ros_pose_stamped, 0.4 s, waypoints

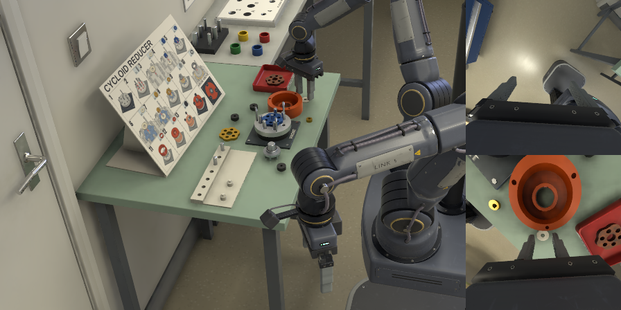R 420 -376 25, 0 0 -100, 86 -51 0, 36. L 202 460 200, 0 0 -100, 47 -88 0, 110. Base. Camera -10 1367 1186, 29 -74 -61, -95 -30 -9
right_pose: {position: {x: 0.4202, y: -0.3760, z: 0.0255}, orientation: {x: -0.869, y: -0.495, z: -0.001, w: 0.001}}
right_gripper: {position: 0.0355}
left_pose: {position: {x: 0.2022, y: 0.4603, z: 0.2003}, orientation: {x: 0.970, y: 0.244, z: 0.001, w: 0.002}}
left_gripper: {position: 0.1100}
base: {forward: 0.0000, left: 0.0000, turn_left: 0.000}

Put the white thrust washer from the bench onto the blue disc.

right_pose: {position: {x: 0.4196, y: -0.3762, z: 0.0121}, orientation: {x: -0.869, y: -0.495, z: -0.001, w: 0.001}}
left_pose: {position: {x: 0.2021, y: 0.4604, z: 0.2003}, orientation: {x: 0.970, y: 0.244, z: 0.000, w: 0.002}}
base: {forward: 0.0001, left: 0.0000, turn_left: 0.000}
